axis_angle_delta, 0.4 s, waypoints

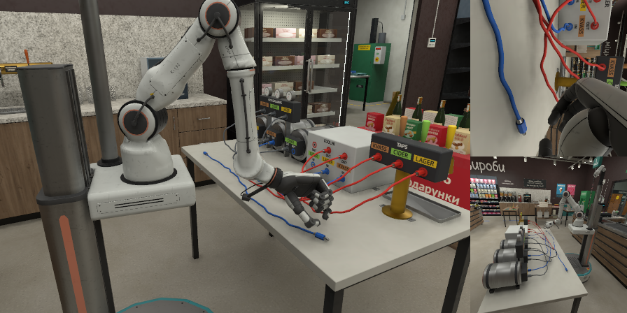R 555 -222 862, 38 -68 -63, 87 48 0, 15, tips 24 41 155, 24 92 157, 9 62 105, -14 57 94, -30 55 84. Base. Camera 44 -959 1362, 28 91 -32, 95 -30 -1

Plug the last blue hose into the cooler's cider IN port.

position: -0.1 0.2 -5.8; rotation: 0.61 0.45 -0.65 0.7; gripper: 1.7; thumb: 0.0 -0.1 -0.1; index: 0.0 0.2 -0.1; middle: 0.0 0.0 0.0; ring: 0.0 0.0 0.0; little: 0.0 0.0 0.0
base: 0.0 0.0 0.0
